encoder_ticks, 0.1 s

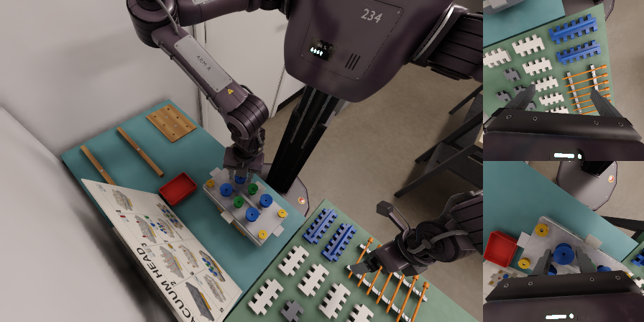R joints 84 29 -110 111 -70 -14 147, 365 -83 125, 0 0 -100, -41 91 0, 47. L joints 110 68 -130 114 -67 -2 -172, 401 330 182, 0 0 -100, -82 57 0, 110. Torso joints 864. Base. Camera 690 57 740, -51 -23 -83, -53 84 9
2999,2373,793,3312,1253,1891,3718,47,3301,2824,570,3343,1280,2029,89,110,864,0,0,2048

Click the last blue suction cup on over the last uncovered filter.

3007,2375,801,3321,1243,1899,3726,52,3301,2824,570,3343,1280,2029,89,110,864,0,0,2048
